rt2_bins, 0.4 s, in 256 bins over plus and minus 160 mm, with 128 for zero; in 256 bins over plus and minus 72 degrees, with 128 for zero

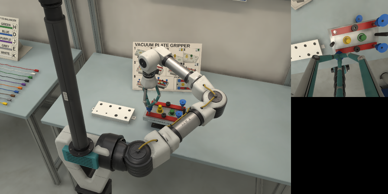R 503 -98 161, 0 0 -100, -66 -75 0, 0, tips 0 -4 198, 5 2 199, -3 3 199. Base. Camera -538 -441 1246, 69 24 -68, 31 -95 -2

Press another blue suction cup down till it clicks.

0 128 128 129 128 128 128 193 128 105 133 151 141 134 103 142 134 128 128 128
